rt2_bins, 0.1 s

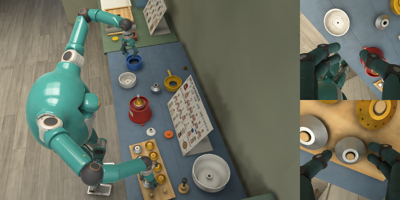R 472 -321 38, 0 0 -100, 76 -65 0, 63, tips 0 -41 146, 12 39 147, -12 39 147. L 332 422 324, 0 1 -100, 91 -42 0, 33, tips 0 26 145, 12 -25 146, -12 -24 146. Base. Camera 568 -881 1470, -6 63 -78, 100 5 -4

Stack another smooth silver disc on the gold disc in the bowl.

0 128 128 127 128 128 128 148 128 128 128 128 128 128 128 128 128 128 128 128 128 128 128 188 128 128 128 128 128 128 128 128 128 128 128 128
